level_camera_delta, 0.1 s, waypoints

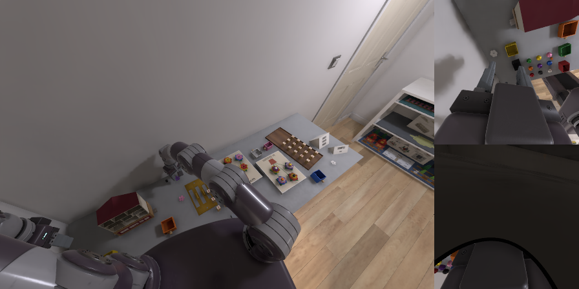R -239 828 457, 1 100 -1, 62 0 78, 43. L -499 574 79, 0 100 0, 100 0 2, 48. Base. Head -17 50. Camera 866, 0 76 64, 100 0 0

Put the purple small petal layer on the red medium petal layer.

R500523499500500501500 L500500500500499500500 B500500500 E501500
